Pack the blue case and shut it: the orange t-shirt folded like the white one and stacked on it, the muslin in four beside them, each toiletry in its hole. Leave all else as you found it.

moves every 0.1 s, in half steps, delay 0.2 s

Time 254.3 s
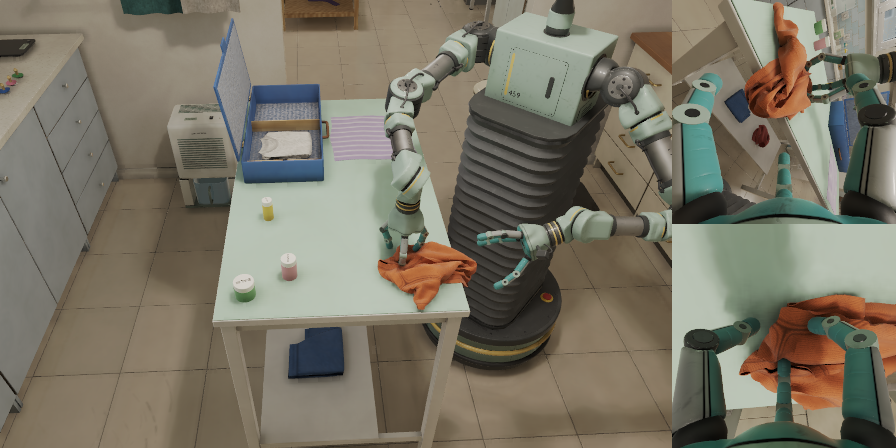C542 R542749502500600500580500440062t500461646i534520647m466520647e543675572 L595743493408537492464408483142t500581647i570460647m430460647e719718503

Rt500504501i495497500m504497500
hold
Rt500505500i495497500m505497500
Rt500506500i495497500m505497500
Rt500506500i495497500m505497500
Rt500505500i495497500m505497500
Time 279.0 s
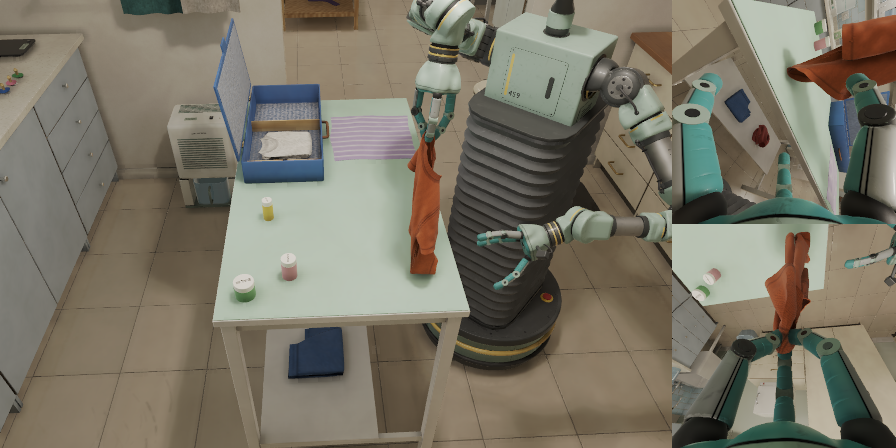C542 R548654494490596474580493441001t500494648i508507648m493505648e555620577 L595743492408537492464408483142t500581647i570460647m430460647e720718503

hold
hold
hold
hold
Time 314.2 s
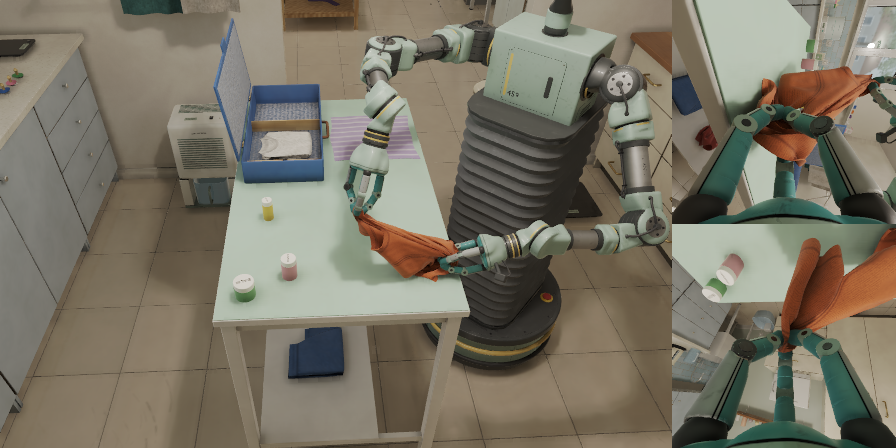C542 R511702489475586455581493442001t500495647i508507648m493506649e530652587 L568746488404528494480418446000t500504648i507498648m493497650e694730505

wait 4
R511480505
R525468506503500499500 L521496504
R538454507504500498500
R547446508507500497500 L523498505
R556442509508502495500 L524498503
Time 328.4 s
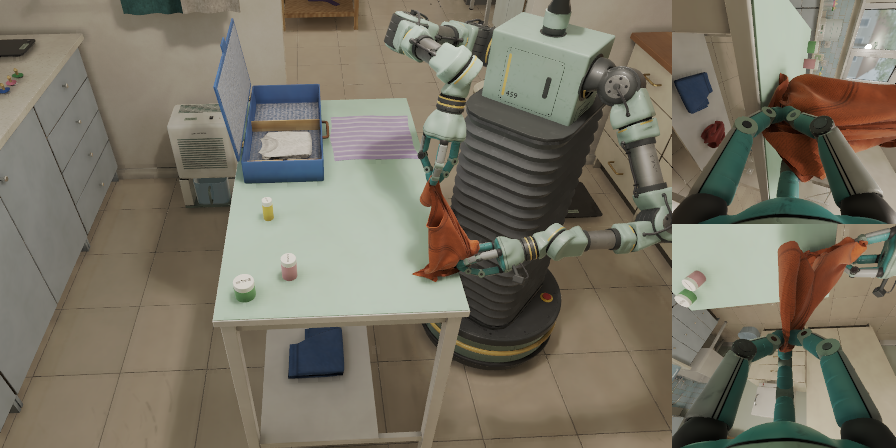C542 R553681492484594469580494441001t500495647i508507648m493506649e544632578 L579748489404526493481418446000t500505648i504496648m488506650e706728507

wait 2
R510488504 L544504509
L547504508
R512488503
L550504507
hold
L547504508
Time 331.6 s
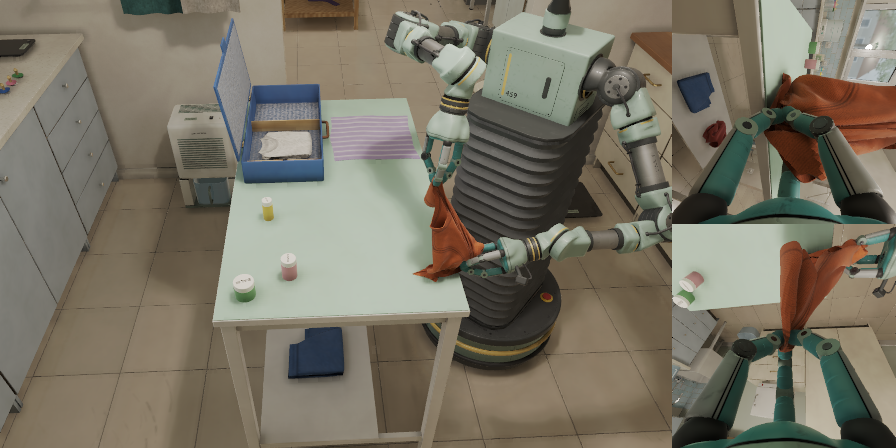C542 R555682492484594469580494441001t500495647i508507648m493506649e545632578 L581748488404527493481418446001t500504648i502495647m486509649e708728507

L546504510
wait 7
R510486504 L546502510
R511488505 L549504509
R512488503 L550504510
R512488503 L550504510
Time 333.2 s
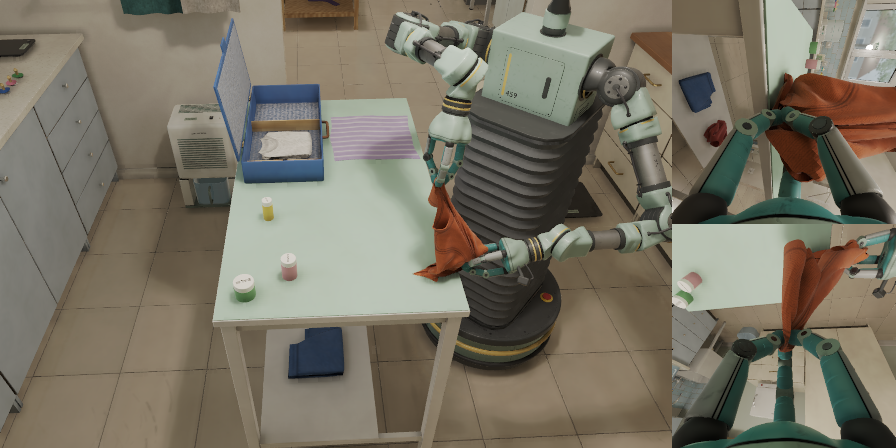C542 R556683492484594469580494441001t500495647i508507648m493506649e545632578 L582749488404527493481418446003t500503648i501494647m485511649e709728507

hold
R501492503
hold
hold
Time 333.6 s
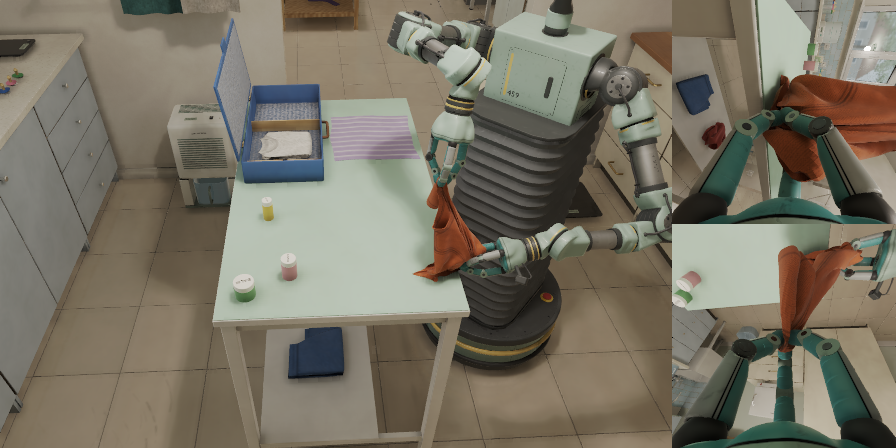C542 R557682492484594469581495441001t500495647i507507648m493506649e545633578 L580748488404526492482417446002t500502647i500493647m485510649e707729508

hold
hold
hold
hold
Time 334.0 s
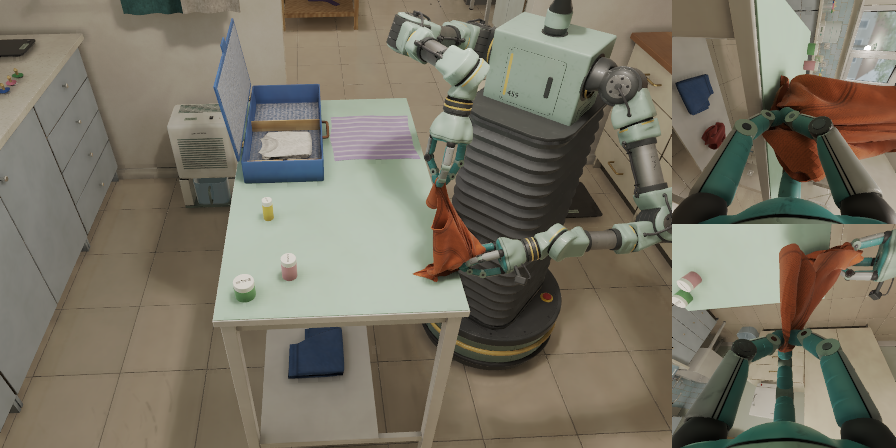C542 R557683492484594469581495441001t500495647i507507648m493506649e545633578 L580748488404526492482417446002t500502647i500493647m486510649e706729508

hold
hold
hold
hold
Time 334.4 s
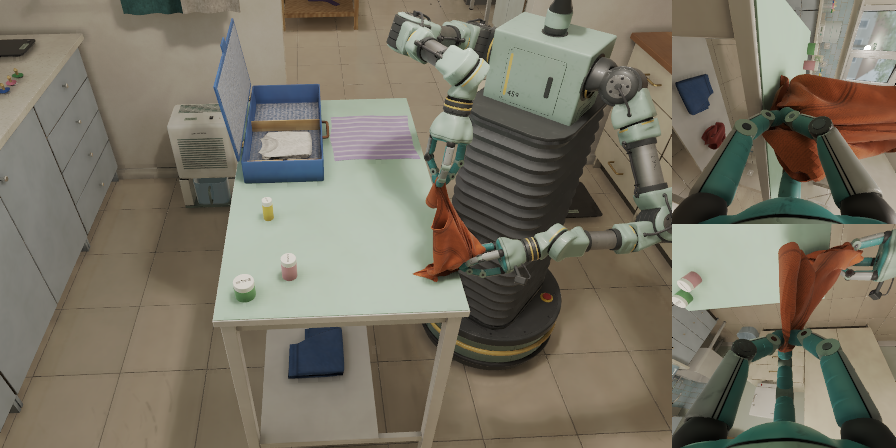C542 R557683492484594469581495441001t500495647i507507648m493506649e545633578 L580748488404526492482417447002t500502647i500493647m486510649e706729508

hold
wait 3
R497492498497500501500 L522500518501500498500
R488494493 L521498530501496498500
R482494487494500501500 L520498540501494498500
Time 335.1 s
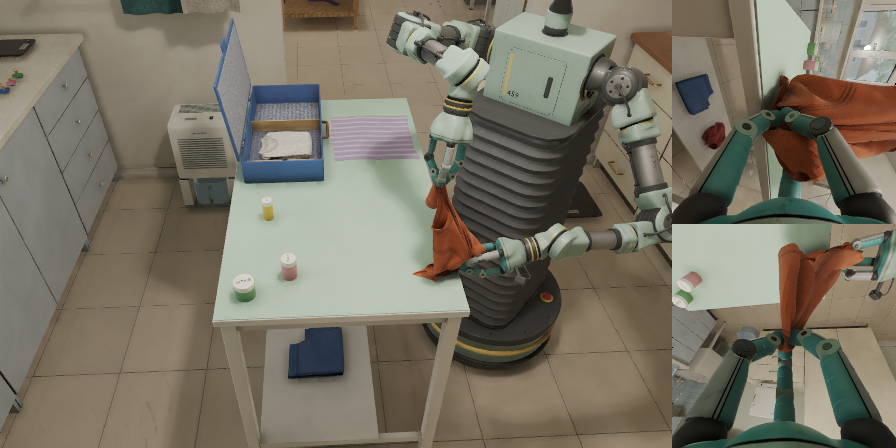C542 R557683492484594469581495441001t500495647i507507648m493506649e545633578 L580748488404526492482417447002t500502647i500493647m486510649e706729508

R483496482493502503500 L520496540500492500500
R487496480492502505500 L517496541502492501500
R491496476492502505500 L517496541502492501500
R497496475493500503500 L517496544502494501500
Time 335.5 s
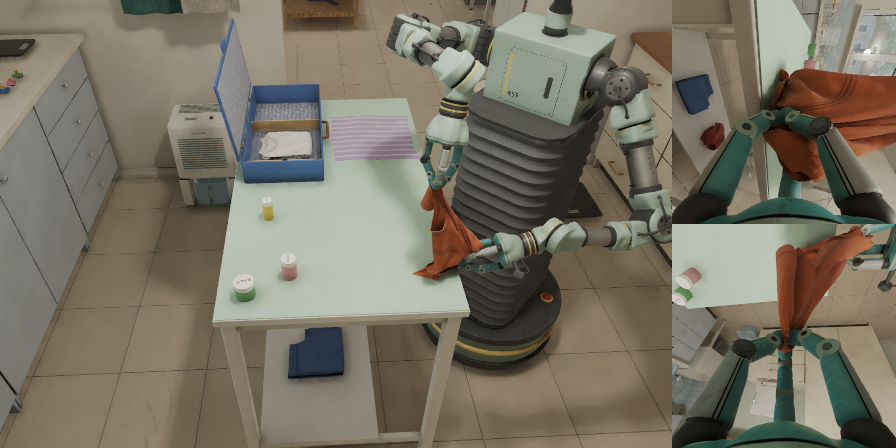C542 R554683490484593468581494441001t500495647i508507648m493506649e545634577 L580748492404527489483418446002t500502647i500493647m486510649e706735514

R501496475493500503500 L516498546500494500500
R505494473491500504500 L514496546500494500500e493534557
R510494473 L513496548502494501500e490536562
R514494473491500504500 L511496550502494501500e485538569
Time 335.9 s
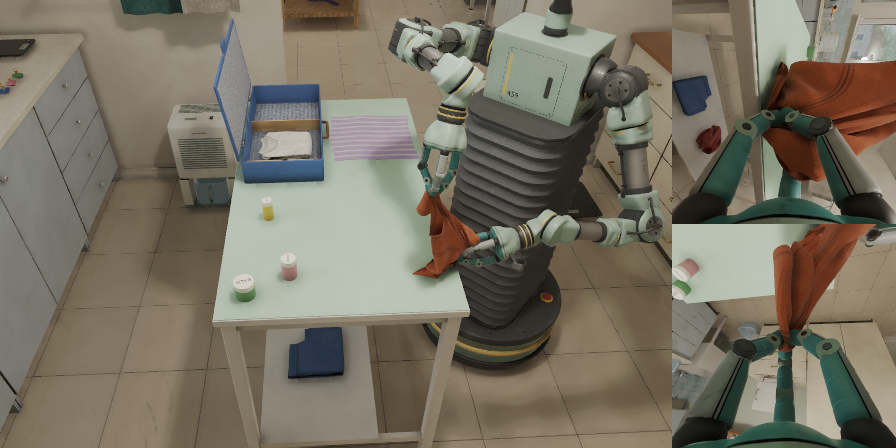C542 R552684485482592465581493441001t500495647i508507648m493506649e546636575 L578747496405527484486418445002t500502647i500493647m486510649e703741522

R520494472491500504500 L511496550502494501500e480538574
R524494473 L508494552502494501500e465544598
R529494476491500504500 L508494552502494501500e449548624
R534494479 L505492553502496501500e427546650
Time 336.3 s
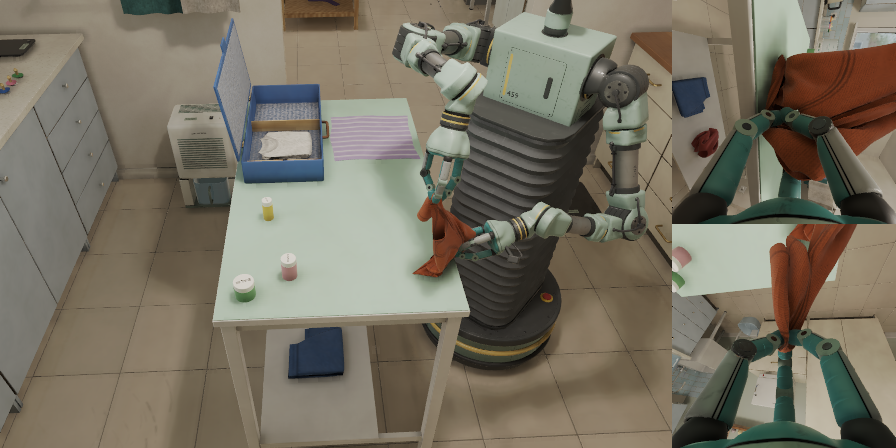C542 R554685480481591462581492442001t500495648i508507648m493506649e549637572 L577747501406527479489418445002t500502647i500493647m486511649e698748533

R535494482491500504500 L509496550502496501500e418534658
R529492487 L512496545e438520622
Le470508571
hold
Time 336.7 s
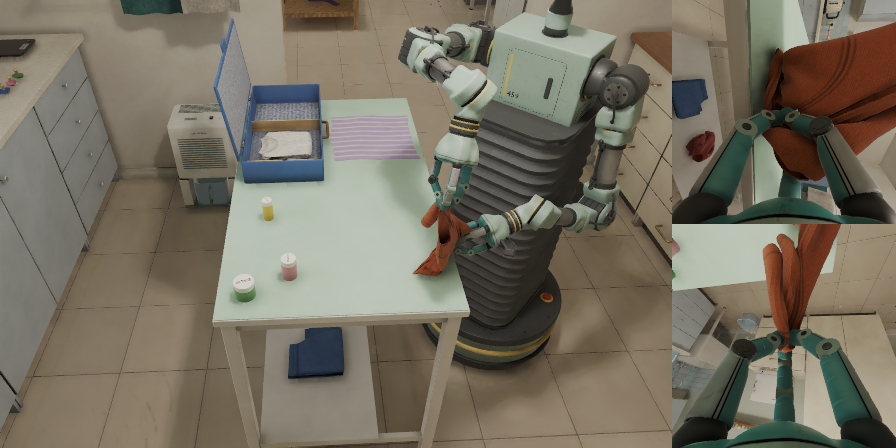C542 R558687476480589460581492442001t500495648i508507648m492506649e552639569 L574746504407527474492418444002t500502647i500493647m486511649e686755555

hold
hold
hold
hold
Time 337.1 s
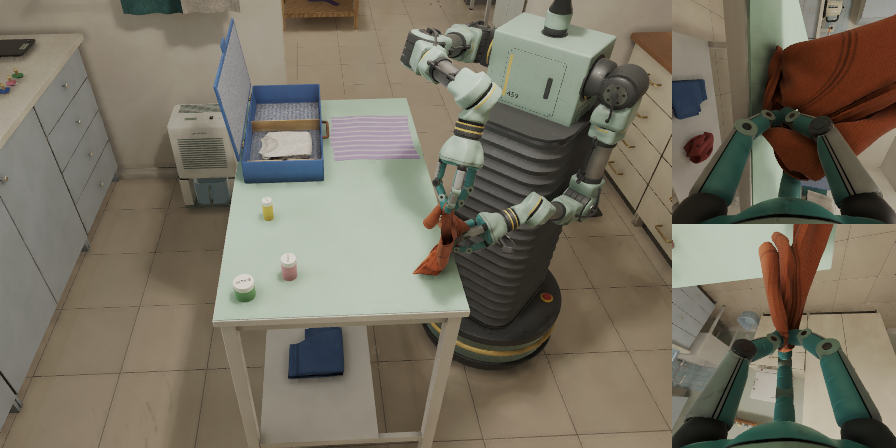C542 R560687475480589459581491442001t500495648i508507648m492506649e553639568 L574746506408527472492418444003t500503647i500493647m486511649e680756563

hold
R507486507 L524498529
R509486508 L526498530
R512486507 L529498532
R512486507 L529496532
hold
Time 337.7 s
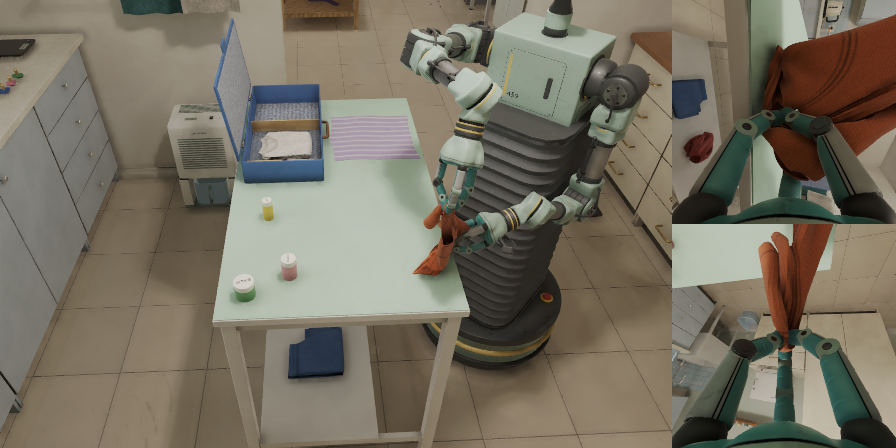C542 R560687475480589459581491442001t500495648i508507648m492506649e553639568 L574747506408527472492418444003t500503647i500493647m486511649e680756564

hold
hold
hold
R507484507 L528496531
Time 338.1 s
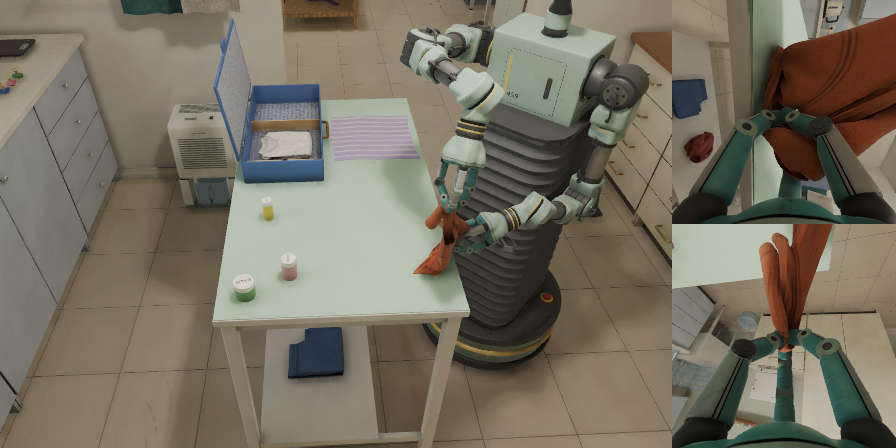C542 R561687475480589459581491442001t500495648i508507648m492506649e553639568 L574747506408527472493418444003t500503647i500493647m485511649e681756564

R509486508 L529496532
R512486507 L531496533
R512486507 L532496532
L532496532
hold
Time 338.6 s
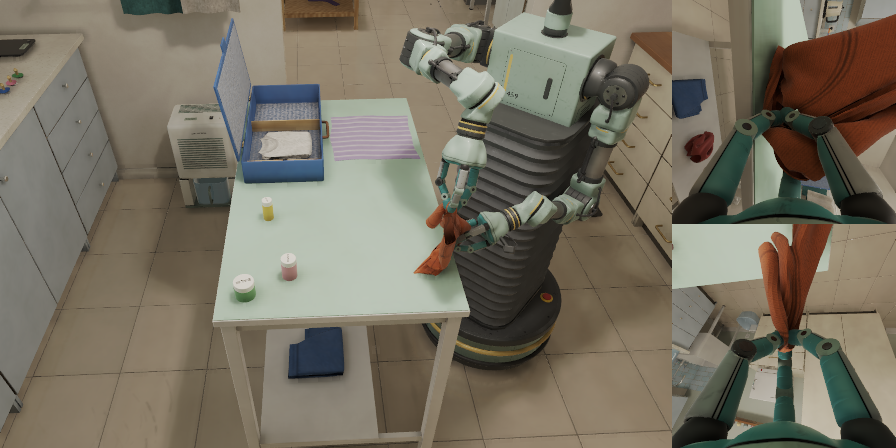C542 R561687475480589459581491442001t500495648i508507648m492506649e553639569 L575747506408527472493418444003t500503647i500493647m485511649e682756565

hold
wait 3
R507486507 L527496533
R509486508 L529496532
R512486507 L531496533
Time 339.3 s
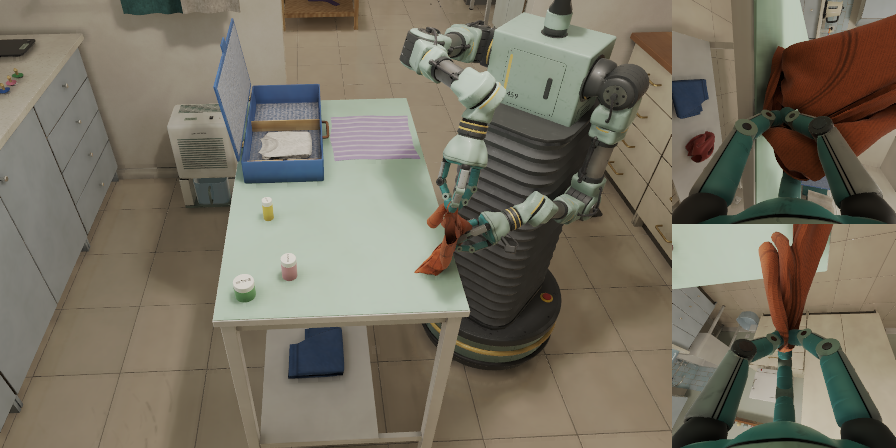C542 R562687476480589459581491442001t500495648i508507648m492506649e553638569 L576747507408528472492418444003t500503647i500493647m485511649e682756565

R512484507 L533494535
hold
hold
hold
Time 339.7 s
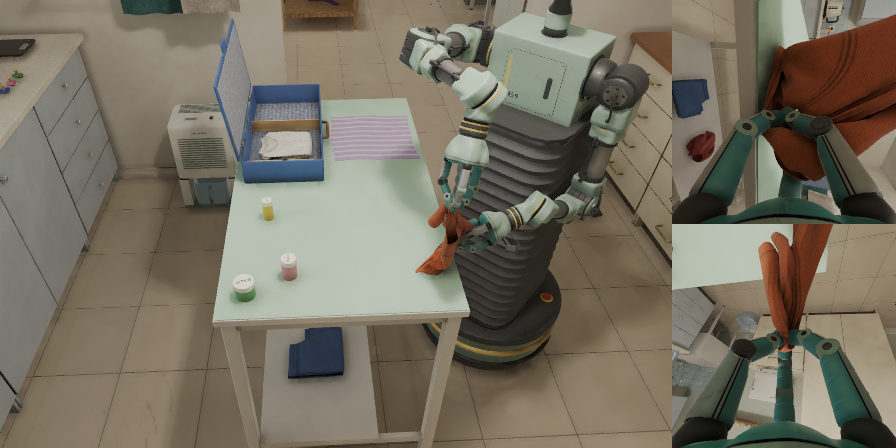C542 R563688476480589459581491442001t500495648i508507648m492506649e553638569 L577747507408528472492418444003t500503647i500493647m485511649e683756565

R506486506
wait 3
R507486504 L528496531
R510486506 L529496532
R512486507 L531496533
R512486507 L533496535
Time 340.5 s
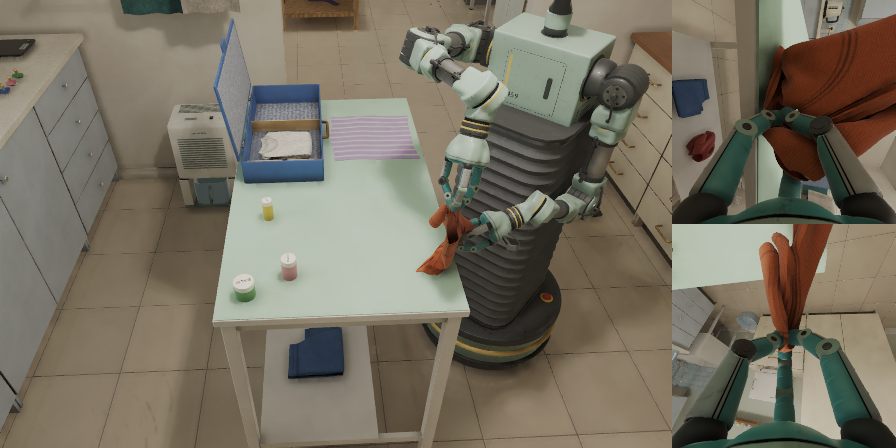C542 R563688476480589459581491442001t500495648i508507648m492506649e553638569 L577747507408528472492418444003t500503647i500493647m485511649e683756566

hold
hold
hold
hold
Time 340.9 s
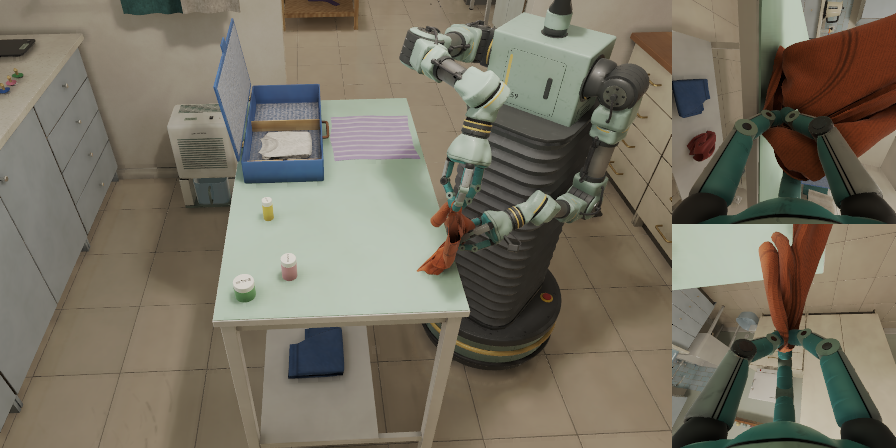C542 R564688477480589459581491442001t500495648i508507648m492506649e553638569 L578747508408528472492418444003t500503647i500493647m485511649e684756566

R508486505 L529494532
R510486506 L531494533
R512486507 L533496535
R512486507 L533496535
hold
R507484507
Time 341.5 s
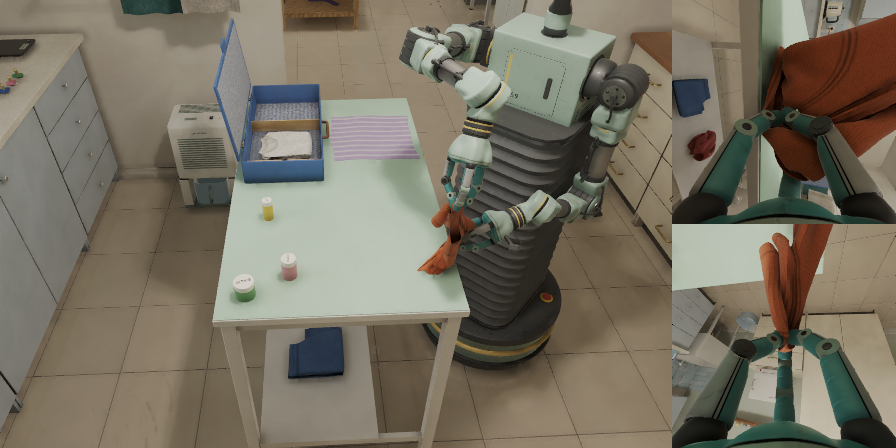C542 R565688477480589459581491442001t500495648i508507648m492506649e553638569 L578747508408528472492418444003t500503647i500493647m485511649e685756567

hold
hold
hold
hold
R508486505 L529494532
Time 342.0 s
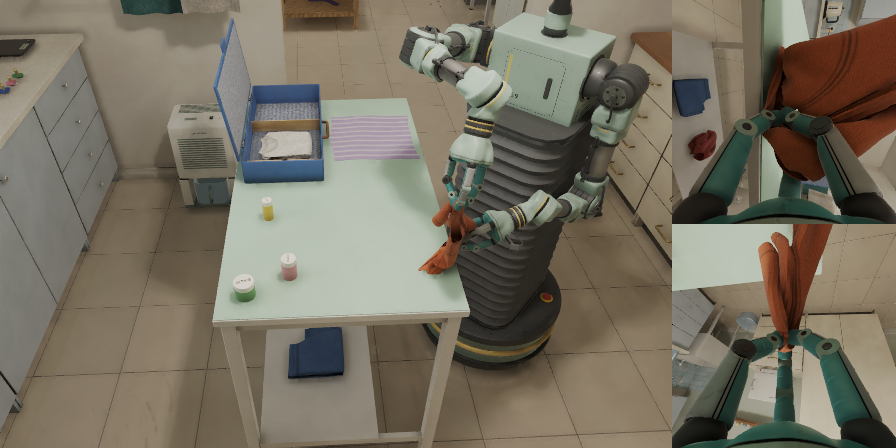C542 R565688478480589459581491442001t500495648i508507648m492506649e553638569 L579747508408528472492418444003t500503647i500493647m485511649e686756567

R510486506 L531494533
R512486507 L534494536
R512486507
L533496535
hold
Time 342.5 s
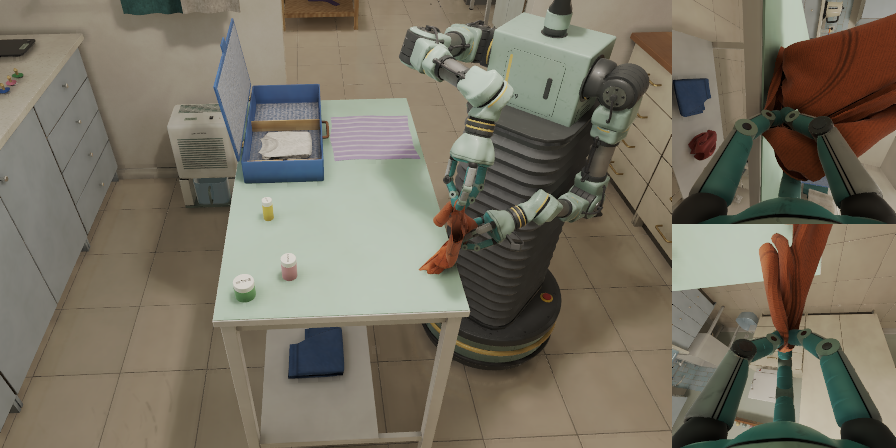C542 R566688478480589459581491442001t500495648i508507648m492506649e553638569 L580747509408528472492418444003t500503647i500493647m485511649e686756567

hold
L528494531
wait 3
R508486505 L529494532
R510486506 L531496533
R512486507 L534496536
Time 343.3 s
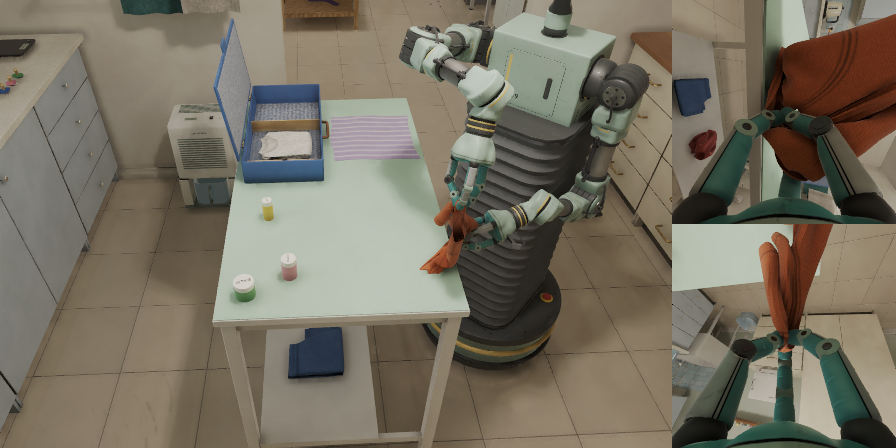C542 R567688478480589459581491442001t500495648i508507648m492506649e553637569 L580747509408528472492418444003t500503647i500493647m485511649e687756568

R512486507 L534496536
hold
hold
hold
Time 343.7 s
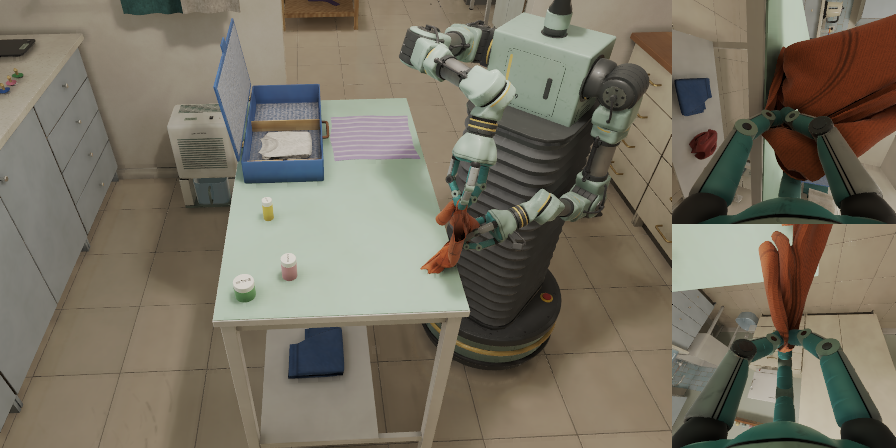C542 R568688479480589459581491442001t500495648i508507648m492506649e553637569 L581747509408528472492418444003t500503648i500493647m485511649e688756568

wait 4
R508486505 L531494533
R510486506 L533494535
R512486507 L534494536
R514486508 L534494536
L534494536
hold
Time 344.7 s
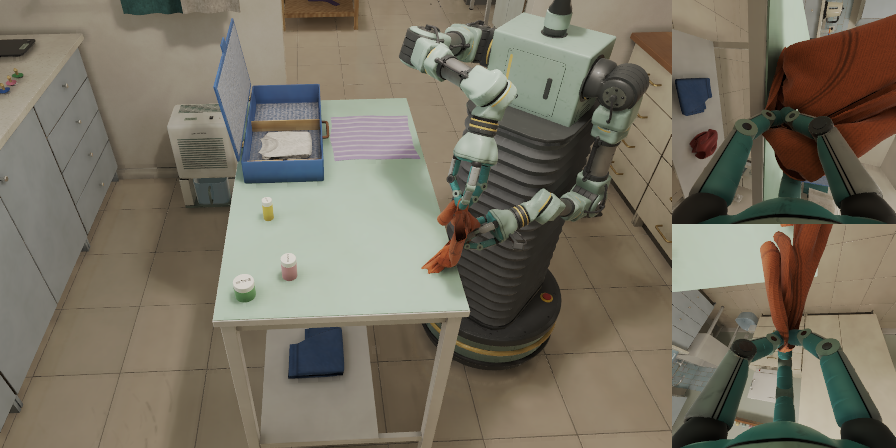C542 R568688479480589459581491442001t500495648i508507648m492506649e553637569 L582747510408528472492418444003t500503648i500493647m485511649e688756569

hold
hold
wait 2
B495500500
B490500500
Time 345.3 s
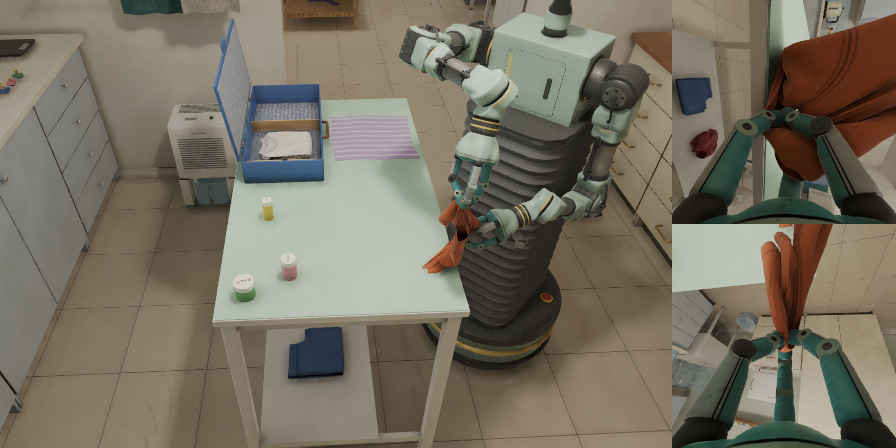C542 R569688479480589459581491442001t500495648i508507648m492506649e553637569 L582747510408528472493418444003t500503648i500493647m485511649e689756569

B490500500
hold
hold
R501498503500500500500 L502496501500500500500
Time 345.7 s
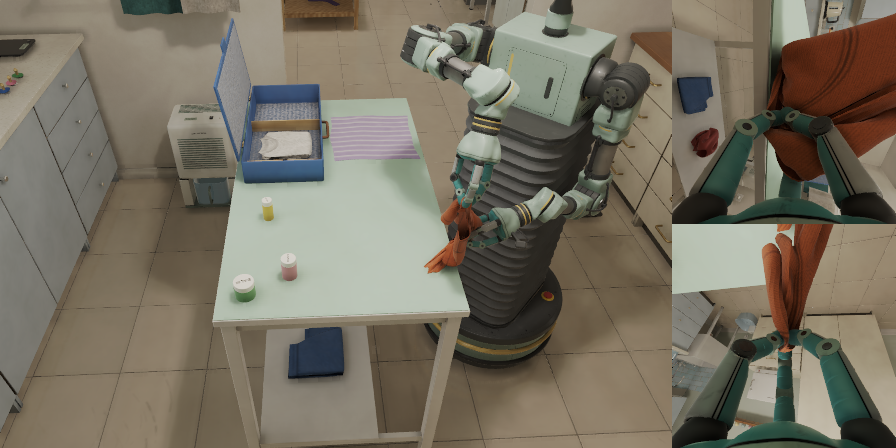C542 R571688482480589459581491442001t500495648i508507648m492506649e555637572 L584747512408528472493417444003t500503648i500493647m485512648e691756571

R502496504 Le492500490
hold
hold
Li468526462
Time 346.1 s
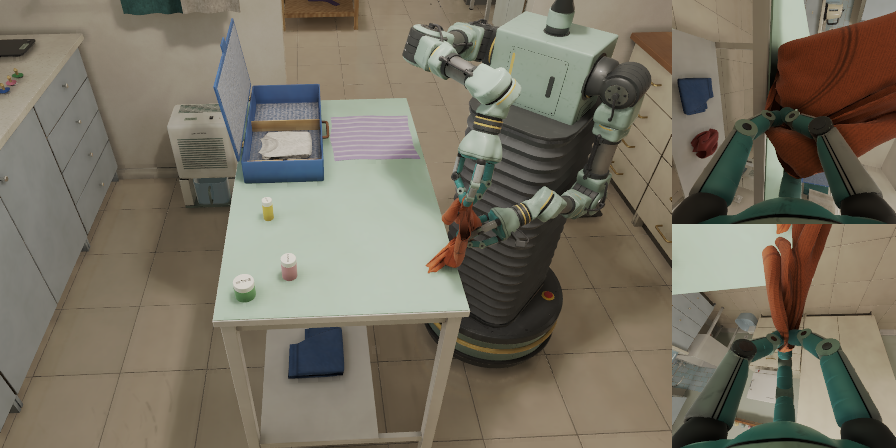C542 R571688482480589459581492442001t500495648i508507648m492506649e555637572 L583747511409528471493418444003t500502647i500493647m486512648e689756571

hold
hold
hold
hold
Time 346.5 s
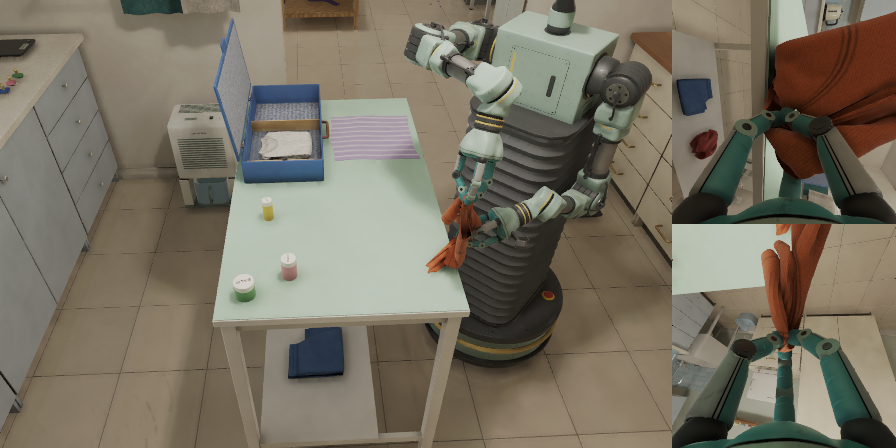C542 R571688482480589459581492442001t500495648i508507648m492506649e555637571 L583747511409528470493417444003t500502647i500493647m486512648e688756570

hold
R503494507 L502496504500500500500e493502493
Le494500494
Le497500493
Lm549508458e505502496
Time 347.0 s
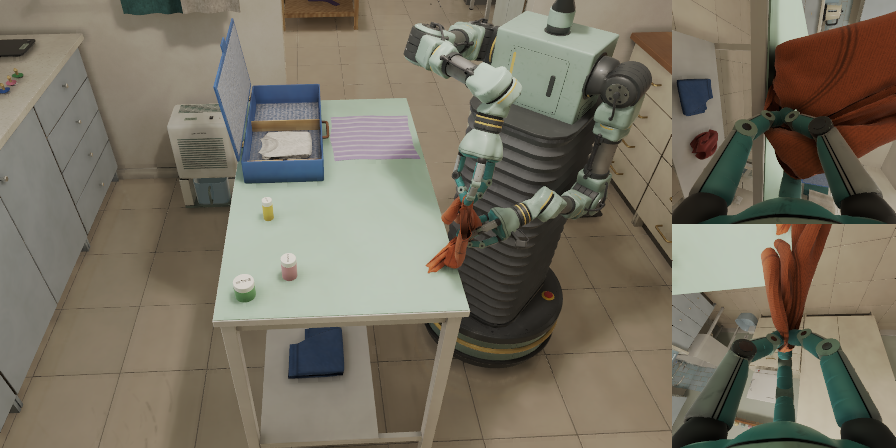C542 R571688482480589459581492442001t500495648i507507648m492506649e555637571 L583747510409528470493417444003t500502647i500492647m486512648e688756570

R502494504500500500500 Le506502494
Le506504494
Le505504496
R503492502 Le505504496
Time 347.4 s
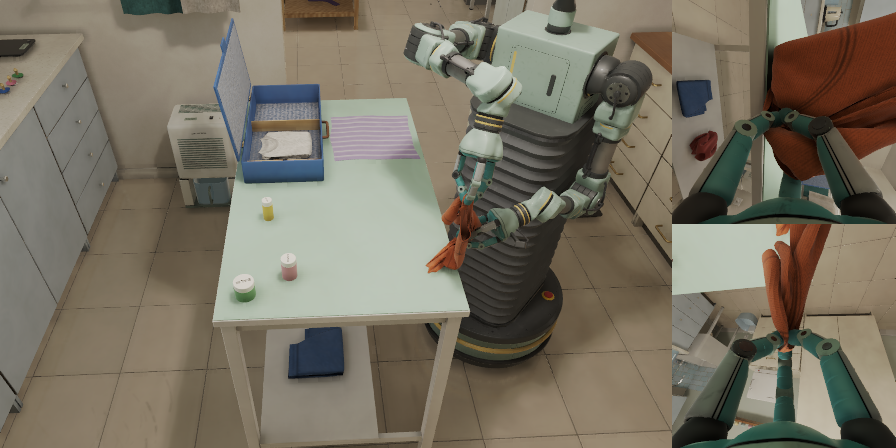C542 R572688483480589459581492442001t500495648i507507648m492506649e555637572 L583747509409528470493417444003t500502647i499492646m486512647e687756570

Le505504496
Le505504496
Le505504496
Le505504496
Le505504496
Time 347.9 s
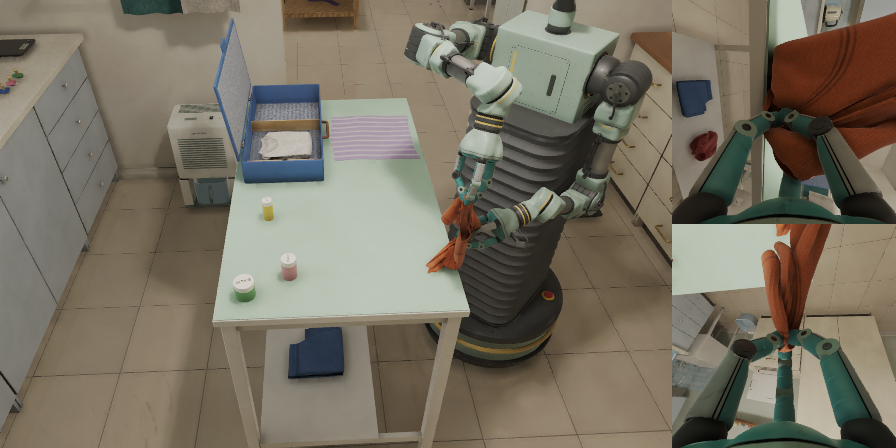C542 R571688482480589459581492442001t500495648i507507648m492506649e555637571 L583747509409528470493417444003t500501647i499492646m486512647e687756570

Le505504496
Le507504497
Le507504497
R502494504497500501500 Le507504497
R502494504492500502500 Le507504497
R502494504485500505500 Le507504497
R503496507480500506500 Le507504497
R503496507477500507500 Le507504497
R502496504477500507500 Le507504497
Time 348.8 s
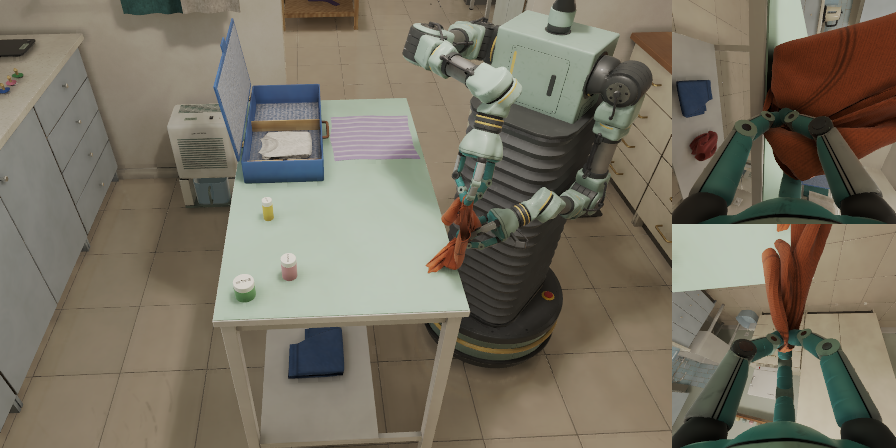C542 R571688482478587456581491443001t500495648i507507648m492506649e554638572 L583747509409528470493417444003t500501647i499492646m486512647e687756570

R502494504480500506500 Le507504497
Le507504497
Le507504497
Le507504497
